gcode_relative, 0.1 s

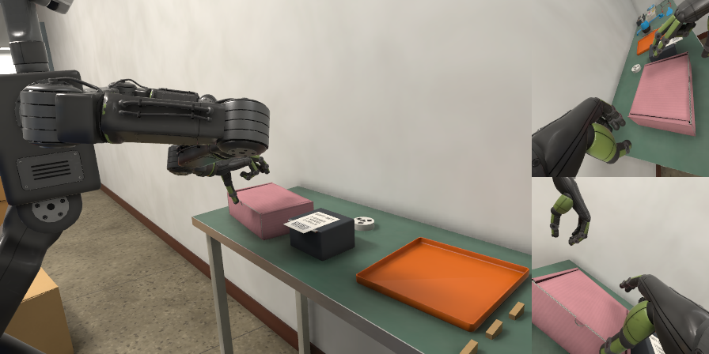R 479 -39 135, 53 5 -85, 84 10 53, 96, tips 15 -12 123, 24 106 124, 6 107 125, -10 40 66, -22 39 60. L 580 184 152, 7 -8 -99, -62 77 -11, 26, tips 15 -27 124, 21 -68 126, 4 -69 126, -12 -70 122, -28 -72 109. Base. Camera 28 -983 435, 45 85 -26, 87 -49 -8

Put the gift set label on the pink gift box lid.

T2 G91 G1 X0.0 Y0.0 Z0.0 A0.0 B0.0 C0.0 S29.8
